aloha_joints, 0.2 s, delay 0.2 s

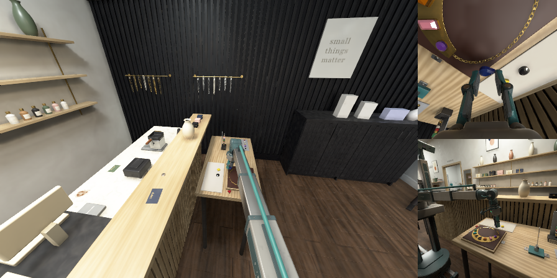R joints -9 92 191 203 5 -85 -40, 918 158 69, 11 11 -99, -75 66 -1, 30. Torso joints 628. Camera 44 184 795, 86 14 -49, 16 -99 0
[-0.157, 1.601, 0.191, 0.203, 0.089, -1.477, -0.700, 0.32, 0.628]

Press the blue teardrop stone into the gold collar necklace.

[-0.057, 1.601, 0.158, 0.170, 0.019, -1.387, -0.211, 0.00, 0.628]
